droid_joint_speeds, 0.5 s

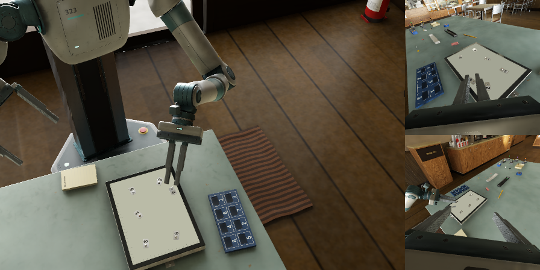R joints 28 58 12 140 -96 88 31, 509 -314 276, 67 47 -58, 44 -87 -20, 128. L joints 36 20 -41 116 -147 70 13, 655 -20 55, 59 -58 -56, -70 -72 0, 18. Torso joints 633. Camera 1358 -358 1116, -57 36 -74, 53 85 0

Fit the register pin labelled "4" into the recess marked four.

[0.00, 0.00, 0.00, 0.00, 0.00, 0.00, 0.00, 0.00, -0.02, -0.01, -0.01, -0.04, -0.01, -0.04, -0.02, 0.86, 0.000]
